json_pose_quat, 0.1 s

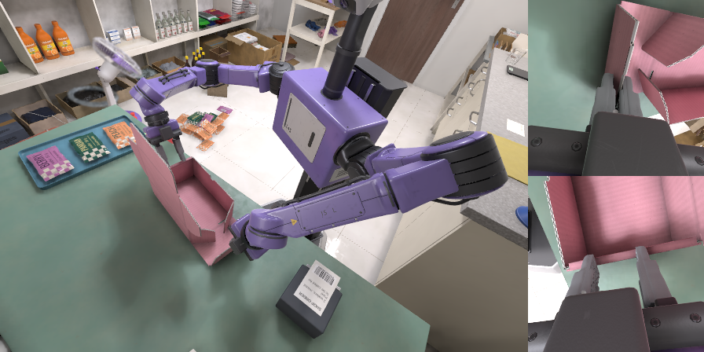R 523 -107 899, -12 49 -86, 98 22 -1, 44. L 447 231 883, 11 -37 -92, 25 -89 39, 8. Base. Camera 598 494 1502, -39 -54 -74, -88 46 14
{"right": {"position": [0.523, -0.107, 0.899], "rotation": [0.207, -0.604, -0.753, -0.161], "gripper": 0.044}, "left": {"position": [0.447, 0.231, 0.883], "rotation": [0.195, 0.971, 0.134, 0.028], "gripper": 0.008}, "base": [0.000, 0.000, 0.000]}

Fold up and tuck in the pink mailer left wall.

{"right": {"position": [0.524, -0.105, 0.890], "rotation": [0.202, -0.604, -0.754, -0.161]}, "left": {"position": [0.445, 0.243, 0.880], "rotation": [0.204, 0.969, 0.134, 0.028], "gripper": 0.000}}
